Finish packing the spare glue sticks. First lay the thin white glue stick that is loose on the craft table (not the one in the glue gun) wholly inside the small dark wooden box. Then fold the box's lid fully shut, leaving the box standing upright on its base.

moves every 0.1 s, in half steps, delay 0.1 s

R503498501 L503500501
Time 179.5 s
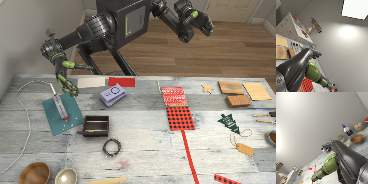C552 R459629355595507469470496405096t515488623i521606624m504606625r487607622l472604602e393674445 L578608424468496406405502532096t515512623i521394624m504394625r487393622l472396602e599676506

R503494501 L503496501
R503486501e500488500 L503488501e500488500
R503476501e501476502 L503476501e498476501
R503466501e501466502 L503466501e498466501
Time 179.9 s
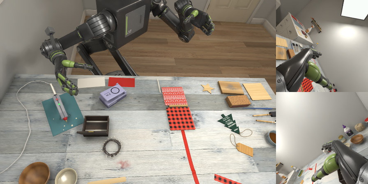C552 R459626355595507469470496405096t515488623i521606624m504606625r487607622l472604602e393673445 L578606424467496406405502532096t515512623i521394624m504394625r487393622l472396602e599674506

R503458501e499460498 L503458501e501460497
R503448501e496456493 L503450501e502452492
R503452501e499458494 L503454501e501454495
R503458501e500460500 L503460501e500460500
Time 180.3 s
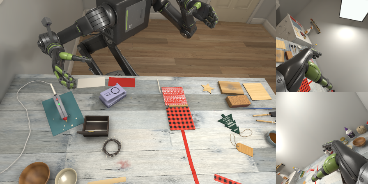C552 R459617355595507469470496405096t515488623i521606624m504606625r487607622l472604602e392664445 L578596424468496406405502532096t515512623i521394624m504394625r487393622l472396602e599665505

R503456501e499460498 L503458501e500458500
R503458501e500460500 L503460501e500460500
R503460501e500460500 L503460501e499460498
R503462501e501462502 L503462501e500462500
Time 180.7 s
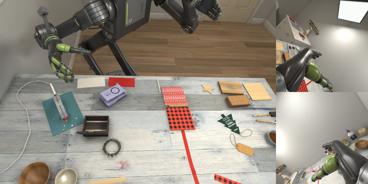C552 R459608355595507469470496405096t515488623i521606624m504606625r487607622l472604602e392655444 L578587424468496406405502532096t515512623i521394624m504394625r487393622l472396602e600656505

R503458501e500462500 L503460501e500460500
R501460502e501462502 L503462501e498462501
R501460502e501460502 L501460502e498462501
R503456501e499458498 L501458502e499458498
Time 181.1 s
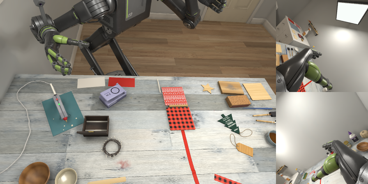C552 R459599355595507469470496405096t515488623i521606624m504606625r487607622l472604602e392647444 L578578424468496406405502532096t515512623i521394624m504394625r487393622l472396602e600647505

R503456501e499460498 L503458501e499458498
R503458501e500460500 L503458501e499460498
R501458502e501460502 L501460502e498460501
R501458502e500460500 L501460502e499460503
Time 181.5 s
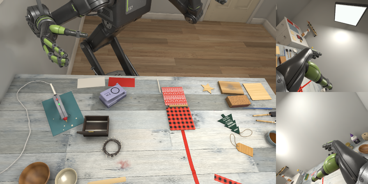C552 R459590355595507469470496405096t515488623i521606624m504606625r487607622l472604602e392637444 L578569424468496406405502532096t515512623i521394624m504394625r487393622l472396602e600638505

R503458501e500460500 L504460502e500460500
R503464501e502462503 L504464502e499466503
R501474502e502470508 L501476502e495474507
R502486503e503484505 L501488502e497486506
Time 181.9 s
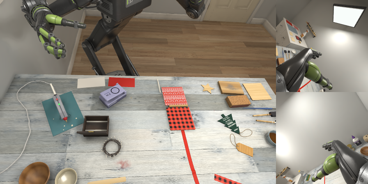C552 R459582355595507469470496405096t515488623i521606624m504606625r487607622l472604602e392629445 L578561424467496406405502532096t515512623i521394624m504394625r487393622l472396602e599630505

hold
hold
hold
hold
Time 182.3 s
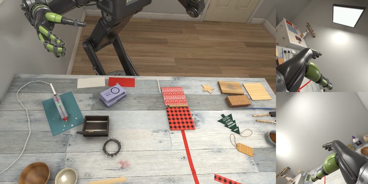C552 R460581355595507469470496405096t515488623i521606624m504606625r487607622l472604602e393627445 L578560424468496406405502532096t515512623i521394624m504394625r487393622l472396602e599628506

hold
Rm500498500
Ri498500500m500481499r500489501l500498501
Ri496500500m500456485r500458494l502476507
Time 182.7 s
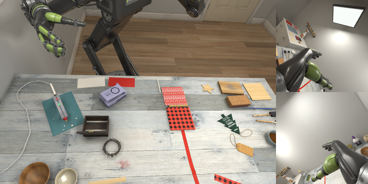C552 R459581355595507469470496405096t515488623i521606624m504605625r487606622l472604602e393627445 L578560424468496406405502532096t515512623i521394624m504394625r487393622l472396602e599628506

Ri495500500m502445462r502436467l506446496
Rm502458456r503449447l507439468
Ri498500500m502482468r502476456l504462454
Rl502488463
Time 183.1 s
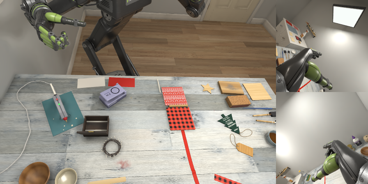C552 R459581355595507469470496405072t515488623i516604624m506545585r490540581l478542587e393627445 L578560424468496406405502532096t515512623i521394624m504394625r487393622l472396602e599628506

Rm500499494l500500483
Rt500501500i500499500m500500496r500501495l501500494
R507506500501498502500t500512501i500489501e506508494
R518518499500496504500t500514501i500488501e514522488
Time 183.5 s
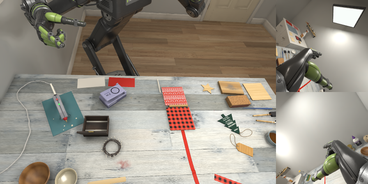C552 R460581355595508470470496405070t515489623i516604624m506544575r490540568l479539560e393627445 L578560424468496406405502532096t515512623i521394624m504394625r487393622l472396602e599628506

R534538499501494509500t500514499i499485495e516524488
R550558499503490512500t500511493i500486488
R560568500505488516500t500513485i500486483
R563574501503486517500t500510485i501490488
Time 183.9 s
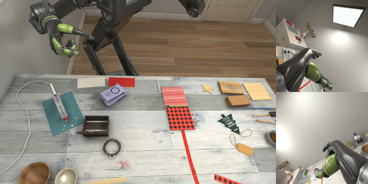C552 R468592354596515476476495403041t515507620i515583617m506544575r490540566l479539559e396631443 L578560424468496406405502532096t515512623i521394624m504394625r487393622l472396602e599628506

R566576506501484518500t501511489i501490494
R566574510501484518500t501511495i501490499
R567572517502484520500i501488500
R568572521500482521500t501510499i500495500
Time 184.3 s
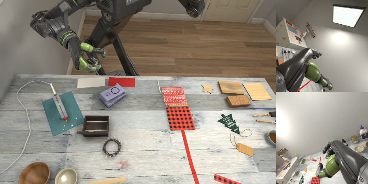C552 R483610356595528487489494401020t516522607i517570608m506544575r490540566l479539559e396632440 L578560424468496405405502532096t515512623i521394624m504394625r487393622l472396602e599628506

R568570525498482520500i501495500e502496471
R567568528496482521500t501505500e505500469
R568566534494480522500t500496500i501497499
R569564536493478525500t500502498i501491496m500500498r500500498l500501498
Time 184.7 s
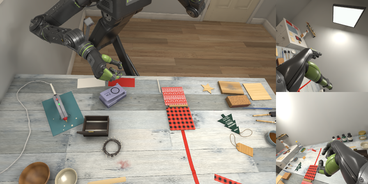C552 R498626362591542500504491400009t517530606i518564608m506544574r490540566l479539559e398632434 L578560424468496405405502532096t515512623i521394624m504394625r487393622l472396602e599628506

R570562541492478526500t500500499i500498499m500500499r500500499l500501500
R568560546489476525500t501507497i501494497m500500498r500500498l500500499
R566558550486474527500t500501501i499504502m500500501r500500501l500500501
R565556553482474529500i499504502
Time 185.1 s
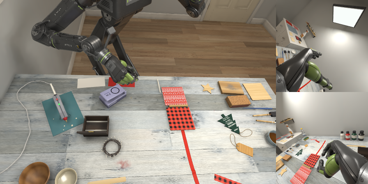C552 R513641371580559512524487404004t518532604i519558605m506544573r490540565l479539558e402634426 L578560424468496405405502532096t515512623i521394624m504394625r487393622l472396602e599628506

R564552555479472531500
R563550556476468530500
R558546557474468531500
R551538556471468530500
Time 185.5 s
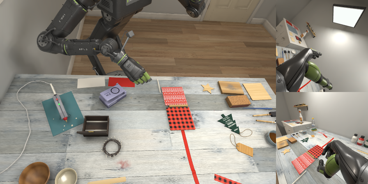C552 R527654383561578516549479415007t517531606i518563608m506544574r490540566l478539559e411638415 L578560424468496405405502532096t515512623i521394624m504394625r487393622l472396602e599628506

R545530555470468529500
R542528552469468527500
R537522548469468527500
R532518548468468525500
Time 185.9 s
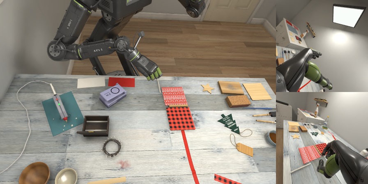C552 R536662394539592507572475436007t517531606i518563608m506544574r490540566l478539559e423642407 L578560424468496405405502532096t515512623i521394624m504394625r487393622l472396602e599628506

R529514546467466523500
R527510542467466523500
R523508540467468523500
R520506539466468522500
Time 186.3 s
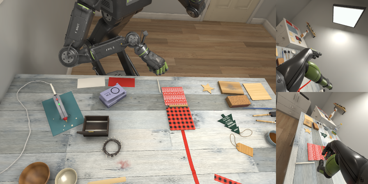C552 R542666403521597490590477463007t517531606i518563608m506544574r490540566l478539559e436645402 L578560424468496405405502532096t515512623i521394624m504394625r487393622l472396602e599628506

R517506534465468523500e554502482
R513504530465470523500
R509502527464470521500
R507502524464470521500
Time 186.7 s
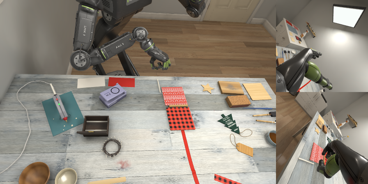C552 R545667409509594467599487491007t517531606i518563608m506544574r490540566l478539559e448647399 L578560424468496405405502532096t515512623i521394624m504394625r487393622l472396602e599628506

R504502519469474518500
R500500512476480514500
R500498507484488509500
hold
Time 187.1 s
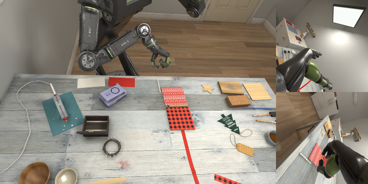C552 R545668412505585448600500510007t517531606i518563608m506544574r490540566l478539559e455647397 L578560424468496406405502532096t515512623i521394624m504394625r487393622l472396602e599628506

hold
hold
hold
hold
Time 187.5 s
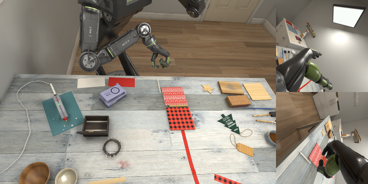C552 R546668412505585447599500511007t517531606i518563608m506544574r490540566l478539559e456647397 L578560424468496406405502532096t515512623i521394624m504394625r487393622l472396602e599628506

R498498504
hold
hold
R498500501
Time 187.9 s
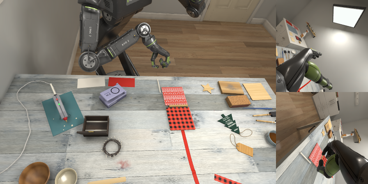C552 R545668412505585447599500511007t517531606i518563608m506544574r490540566l478539559e456647397 L578560424468496406405502532096t515512623i521394624m504394625r487393622l472396602e599628506

R501512497497500499500
R503528494495500499500
R505546493490502499500
R507562489487502498500
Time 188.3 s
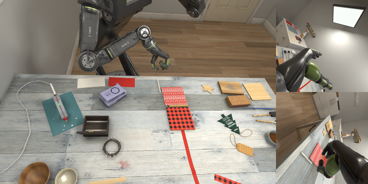C552 R546672411506583445599500510007t517531606i518563608m506544574r490540566l478539559e455647398 L578560424468496406405502532096t515512623i521394624m504394625r487393622l472396602e599628506

R507568489487502498500
R507568489490502499500e494510513
R505560493492500498500e497508511
R502552496493500500500e496510514
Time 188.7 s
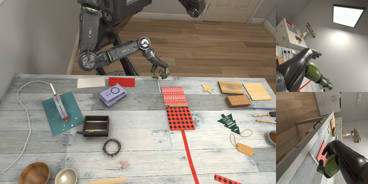C552 R548687408505578438600500508008t517531606i518563608m506544574r490540566l478539559e453650402 L578560424468496406405502532096t515512623i521394624m504394625r487393622l472396602e599628506

R500540500e498508513
R501528502e498506508
R499516503499500498500e498502504
hold
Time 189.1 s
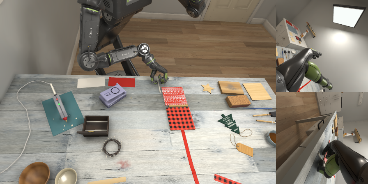C552 R549695407505576436600500508007t517531606i518562607m506544574r490540566l478539559e453652404 L578560424468496406405502532096t515512623i521394624m504394625r487393622l472396602e599628506

hold
hold
Rt501505501i501496501
hold
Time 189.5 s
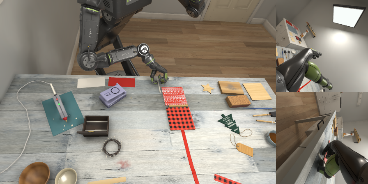C552 R549695407506576436600499508007t517531606i518562607m506544574r490540566l478539559e452652404 L578560424468496406405502532096t515512623i521394624m504394625r487393622l472396602e599628506

Rt501504500
Rt500502500i500495500
Ri500495500
Rt500497500i500495500
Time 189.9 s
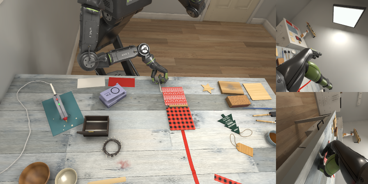C552 R549695407506576436600499508000t517536606i518559608m506544574r490540566l478539559e453652404 L579560424468496406405502532096t515512623i521394624m504394625r487393622l472396602e599628506

Ri501495500
hold
Ri500496500
Ri500500501
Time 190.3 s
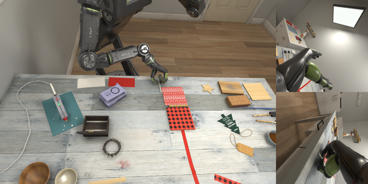C552 R549695407506576436600499508001t517533606i519554607m506544574r490540566l478539559e453652404 L578560424468496406405502532096t515512623i521394624m504394625r487393622l472396602e599628506

Rt501503499i500499500r500500499
R494506501t501505498i501497498m500500497r500500497l501500498
Rt501506498i501495498
Rt501505498m500500497r500500497l501500497
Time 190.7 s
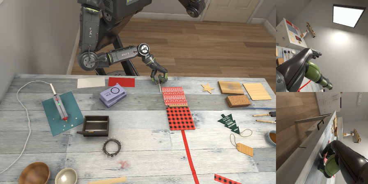C552 R549695407506576436600499508000t518536605i519554606m506544572r490540564l479539558e453652404 L578560424468496406405502532096t515512623i521394624m504394625r487393622l472396602e599628506

R494500501m500500497r500500497
R494490501i501495498m500500497l500500498
R496478500t501506498m500500497r500500497l500500498
R500468500t500504498i500496498m500500497l500501498
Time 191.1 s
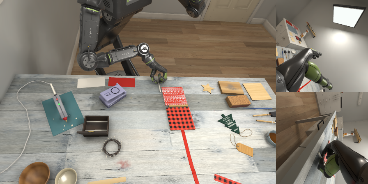C552 R548694407505577436600500508000t518536606i520553607m506544569r490540561l479540555e452652404 L578560424468496406405502532096t515512623i521394624m504394625r487393622l472396602e599628506

R501464502t500502499i500498499m500500497r500501497l500501498
R498462501m500501498r500501499
R498470501r500502499
R500484500t500503499i500497499m500500501r500501500
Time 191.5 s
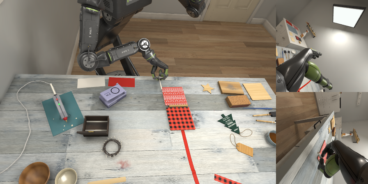C552 R548686407505576436600500508000t518536606i519553607m506544565r490541559l478541553e453651403 L578560424468496406405502532096t515512623i521394624m504394625r487393622l472396602e599628506

hold
hold
hold
R486494492500510496500
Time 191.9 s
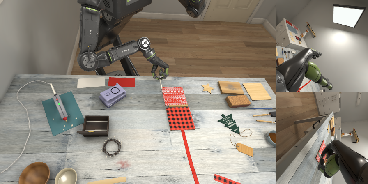C552 R549685407505576436600500508000t517536606i519553608m506544566r490542559l478541553e453651402 L578560424468496406405502532096t515512623i521394624m504394625r487393622l472396602e599628506

R472490479501520490500
R461486472501526486500
R456484468502530483500
R454482464502534483500r500500501l500500501
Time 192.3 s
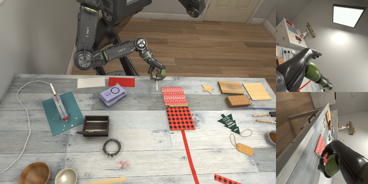C552 R542683402501577436599492492000t517536606i519553608m506544566r490542559l478541553e448651403 L578560424467496406405502532096t515512623i521394624m504394625r487393622l472396602e599628506

R454484464500534484500e468494505
R454484464500534484500
R454482464502534483500
R454484464502534483500
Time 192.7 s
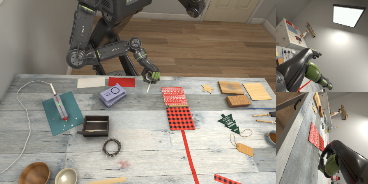C552 R532680394495578438592479467000t517536606i519553608m506544566r490542560l478541554e440649405 L578560424467496406405502532096t515512623i521394624m504394625r487393622l472396602e599628506

R454484464500532484500
R454484464500532484500
R454484464502534483500
R454484464500534484500
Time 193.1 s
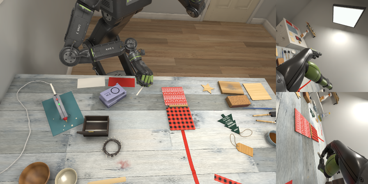C552 R521677385490580441577469445000t517536606i519553608m506544566r490542560l478541554e433648407 L578560424467496406405502532096t515512623i521394624m504394625r487393622l472396602e599628506

R454484464500534484500e482492501
R454486464502534483500
R454486464503532485500
R454484464501532486500
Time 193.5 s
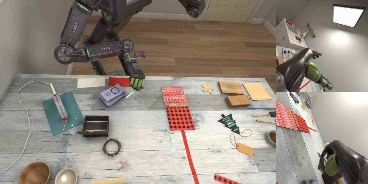C552 R511674377486583446556461427000t517536606i519553608m506544566r490542560l478541554e428646408 L578560424468496406405502532096t515512623i521394624m504394625r487393622l472396602e599628506

R454486464500534484500
R454486464500534484500
R454486464500534484500
R454486464502534483500e487492501
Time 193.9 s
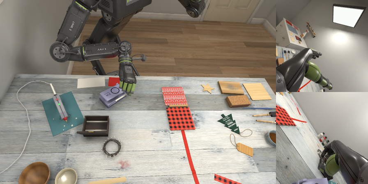C552 R500672369484585450530456415000t517536606i519553608m506544566r490542560l478541554e424644409 L578560424468496406405502532096t515512623i521394624m504394625r487393622l472396602e599628506

R452488465502534483500e487490498
R451488464500534484500
R454488464500532484500
R454488464503532485500
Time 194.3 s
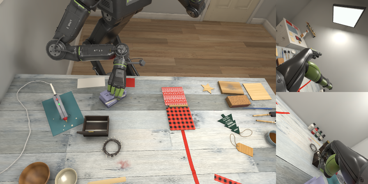C552 R490670360483588456501456410000t517536606i519553608m506544566r490542560l478541554e421643409 L578560424467496406405502532096t515512623i521394624m504394625r487393622l472396602e599628506

R452488465503534485500
R452490465500534484500
R454490464500534484500
R454490464500534484500e501502502
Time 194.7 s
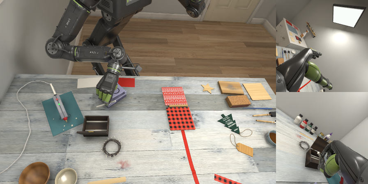C552 R479668352484591462473459413000t517536606i519553608m506544566r490542560l478541554e419643411 L578560424467496406405502532096t515512623i521394624m504394625r487393622l472396602e599628506

R454492464502532483500
R451494464502532483500
R452496465500532484500
R460496470499530487500
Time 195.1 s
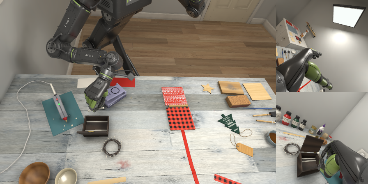C552 R469668344488594467447466422000t517536606i519553608m506544566r490542560l478541554e419644412 L578560424467496406405502532096t515512623i521394624m504394625r487393622l472396602e599628506

R468496477501524490500
R481498488501514495500e501498495
Re498496497
hold
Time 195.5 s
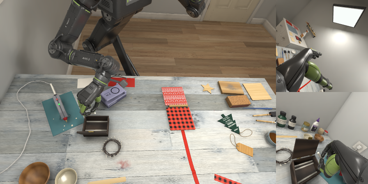C552 R463668339489595470434471431000t517536606i519553608m506544566r490542560l478541554e421645412 L578560424468496406405502532096t515512623i521394624m504394625r487393622l472396602e599628506

R500496504
hold
hold
R501496502
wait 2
R504502500506498506500
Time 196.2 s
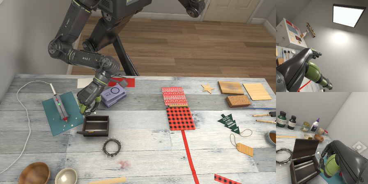C552 R463668339489595470434470431000t517536606i519553608m506544566r490542560l478541554e421645412 L578560424468496406405502532096t515512623i521394624m504394625r487393622l472396602e599628506

R511508496513496511500
R515514494521496516500
R517518493524494518500
R518522492525494520500
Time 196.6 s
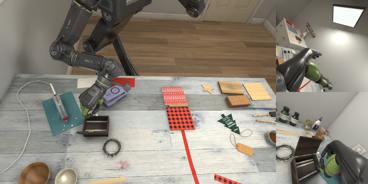C552 R465670338483596478438472427000t517536606i519553608m506544566r490542560l478541554e425644408 L578560424468496405405502532096t515512623i521394624m504394625r487393622l472396602e599628506

R518524494524494518500
R514530496521494516500
R511536496516496512500
R506536499508498507500
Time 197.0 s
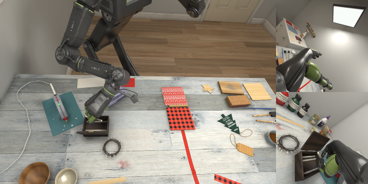C552 R469676337470595495445478419000t517536606i519553608m506544566r490542560l478541554e433644402 L578560424468496406405502532096t515512623i521394624m504394625r487393622l472396602e599628506

R503532501e506504499
R499528503500500500500
R499524503t501502499
Rt500501500i500499500
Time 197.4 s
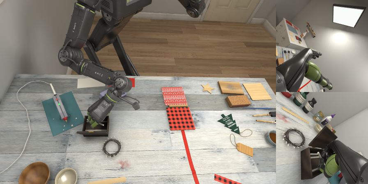C552 R469684337467594499447480418000t517536606i519553608m506544566r490542560l478541554e435645402 L578560424468496406405502532096t515512623i521394624m504394625r487393622l472396602e599628506

R501502502t500499500i500501500
Rt500496501i500504500
Rt500494501i499505500
Rt500498500i499507500m500499503r500500502l500499502
